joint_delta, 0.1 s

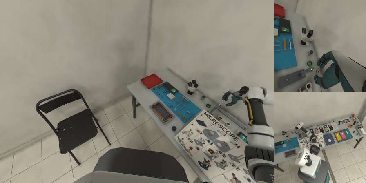R joints 27 44 70 45 -65 -9, 525 -564 214, 0 0 -100, 99 -10 0, 30, tips 15 24 124, 24 70 125, 6 70 125, -10 40 66, -22 39 59. Torso joints 443. Base. Camera 71 4 783, 65 7 -76, 10 -99 0

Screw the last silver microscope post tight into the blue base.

R499501501501501500500t501500500i500500500m500501500r500500500l500501500 B515509497
